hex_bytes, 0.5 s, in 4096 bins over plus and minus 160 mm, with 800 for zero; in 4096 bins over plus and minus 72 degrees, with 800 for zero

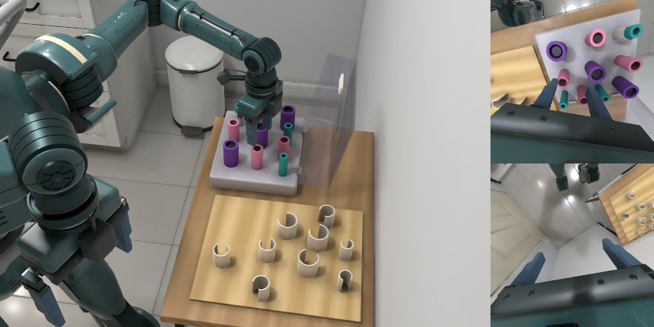R -185 597 391, 0 100 0, 52 0 85, 110. L 31 907 979, -1 100 1, 55 -1 83, 54. Base. Camera 1040, 0 72 70, 100 0 0

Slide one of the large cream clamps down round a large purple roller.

8008008008008008000003814828D88077F687E820800800800
